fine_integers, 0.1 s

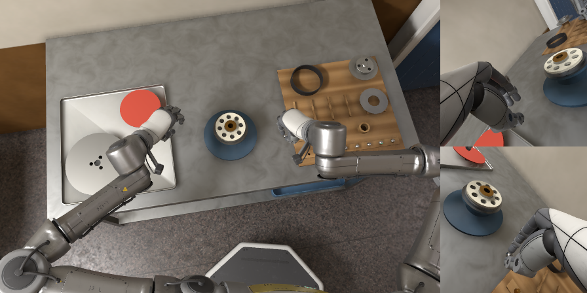R 569 18 105, 0 -1 -100, 79 61 -1, 2, tips 16 37 134, 17 61 135, 7 47 72, -11 44 64. L 571 359 113, 30 -16 -94, -84 43 -34, 22, tips 15 -32 134, 25 -70 136, 6 -69 136, -11 -70 131. Base. Camera 198 177 1138, 29 4 -95, 7 -100 -2
56927,1819,10500,13921,28147,-156,156,1630,3654,13357,1728,6136,13509,693,4723,7207,-1079,4413,6376,57113,35933,11329,-15243,24988,-4406,2167,1542,-3158,13428,2470,-6955,13563,642,-6934,13565,-1123,-7042,13129,0,0,0

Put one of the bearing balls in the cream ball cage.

58300,6102,11192,11585,29250,-37,0,1629,4266,13181,1809,5584,13337,691,4768,7033,-1076,4452,6282,57107,35913,11357,-15237,24988,-4411,2163,1498,-3143,13427,2476,-6900,13571,640,-6952,13572,-1126,-7048,13133,1,-7,-2
